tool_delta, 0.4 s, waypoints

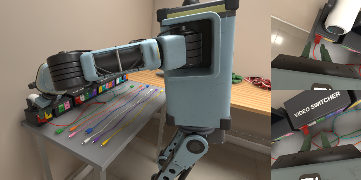R -277 426 921, -33 90 27, 65 1 76, 32. L -424 439 686, -40 91 13, 33 0 94, 32. Base. Camera 1320, 1 39 92, 100 -4 0

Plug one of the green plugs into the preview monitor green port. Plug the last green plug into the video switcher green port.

R508650501478500546500 L484497483522500453500 B500500500
